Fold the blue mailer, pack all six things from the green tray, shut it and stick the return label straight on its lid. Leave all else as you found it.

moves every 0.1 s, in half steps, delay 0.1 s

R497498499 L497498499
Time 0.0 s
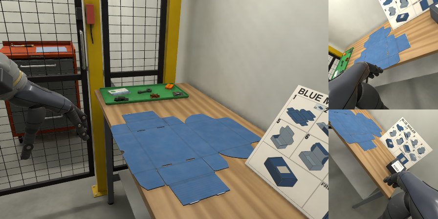C524 R484567280500600500573500569096t515488623i521606624m504606625r487607622l472604602e436583243 L447569355500600500427500431096t515512623i521394624m504394625r487393622l472396602e383578323

R513488518503500497500 L499488515503500497500
R535474549508498493500 L499472543506498493500
R550464569509498490500 L503462563510496492500
R552460576511498489500 L502460568511496489500
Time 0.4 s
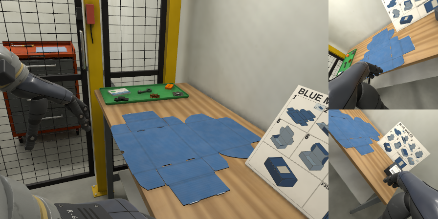C524 R490564287503600504572495569096t515488623i521606624m504606625r487607622l472604602e439582248 L448565361503600503428504431096t515512623i521394624m504394625r487393622l472396602e384577324

R552458575510498488500 L501458566511498489500
R552458570512498487500 L500458562511498489500
R552460570513500489500 L500458562509496490500
R553460572513500489500 L501458564509496490500
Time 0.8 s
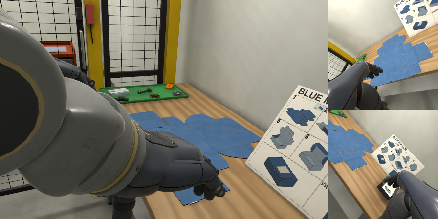C524 R502555304511599511570484569096t515488623i521606624m504606625r487607622l472604602e448576260 L449556376510599511430515430096t515512623i521394624m504394625r487393622l472396602e388574330

R553460572512498487500 L501460564512496491500
R553462572512498487500 L501460564512496491500
R553462572513498489500 L501458564511498489500
R553460572513500489500 L501458564511498489500
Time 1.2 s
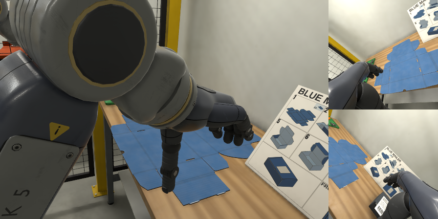C524 R514547321519596519567473569096t515488623i521606624m504606625r487607622l472604602e454570269 L450547391516597518433525430096t515512623i521394624m504394625r487393622l472396602e391570337

R553460572513500489500 L501458564511496489500
R552460570512498487500 L503458563511496489500
R554460569512498487500 L502460561511496489500
R555462571513498489500 L500460562511496489500
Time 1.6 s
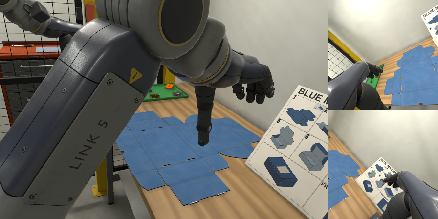C524 R527538337526593527564462567096t515488623i521606624m504606625r487607622l472604602e460563276 L451538406523594526437535430096t515512623i521394624m504394625r487393622l472396602e394565344

R555462571513498489500 L503458563511498489500
R555462571513500489500 L503458563511498489500
R553460572513500489500e520452529 L500460562511496489500
R552460570512498487500e521448526 L500460562512496491500
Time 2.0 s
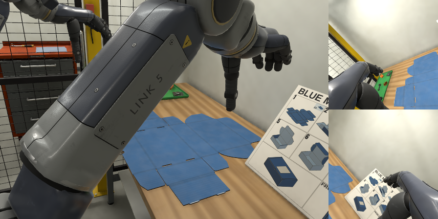C524 R539529354533588535560452564096t515488623i521606624m504606625r487607622l472604602e466553282 L452530420529589534442545432096t515512623i521394624m504394625r487393622l472396602e395559350

R538472550509498490500 L500470545508498493500
R516488520 L500484517
hold
hold
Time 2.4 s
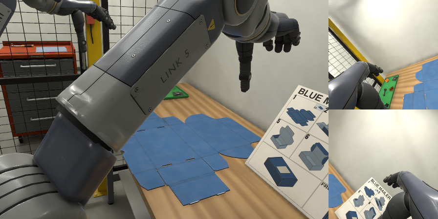C524 R546525363537584539557446562096t515488623i521606624m504606625r487607622l472604602e469545286 L452525429532587538444550433096t515512623i521394624m504394625r487393622l472396602e396555354

L499500496
R499500498 L499500498
hold
B501504498
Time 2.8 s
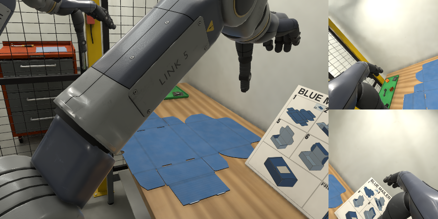C524 R546525363537584539557446562096t515488623i521606624m504606625r487607622l472604602e469545286 L452525428532587538444550433096t515512623i521394624m504394625r487393622l472396602e396555354

B503511494
R497498499 B506519489
B508526485
B509533481
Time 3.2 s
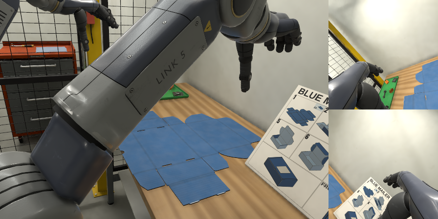C524 R546525364538584539558446560096t515488623i521606624m504606625r487607622l472604602e467545288 L454524431533587538443550435096t515512623i521394624m504394625r487393622l472396602e395555358

B511540477
B514546474
B515550471
B516554469
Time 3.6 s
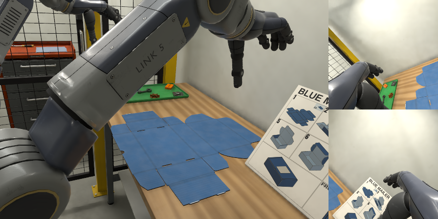C524 R545524369541584536563446556096t515488623i521606624m504606625r487607622l472604602e461545298 L458524443536587535438550439096t515512623i521394624m504394625r487393622l472396602e394555372

B518559466
B519562464
B520564463
B520566462
